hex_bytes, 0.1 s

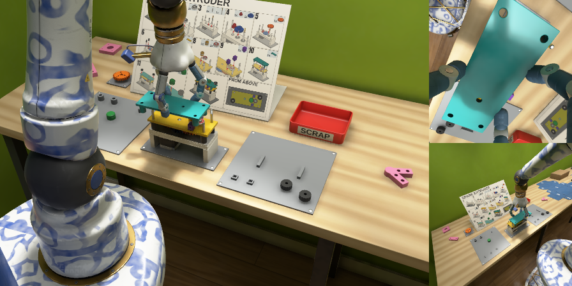R -92 543 852, 2 100 2, 42 -2 91, 68, tips 0 -49 146, 33 20 146, -33 20 146. Base. Camera 694, -1 62 79, 100 1 0

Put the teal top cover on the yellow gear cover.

7FD81E802800800800A14800800800800800800800800800800800800
